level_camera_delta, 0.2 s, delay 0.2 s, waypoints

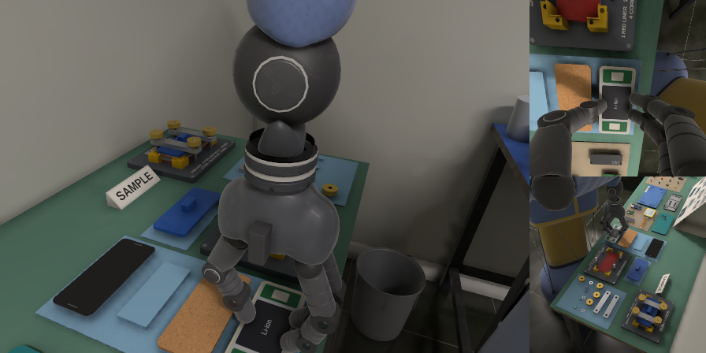R 19 320 250, 0 100 0, 93 0 -36, 36, tips 0 -30 176, 15 28 178, -15 28 178. Camera 1157, 2 50 87, 100 -4 0

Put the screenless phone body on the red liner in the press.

R500470509500500500485t500520493i500484496m500484495
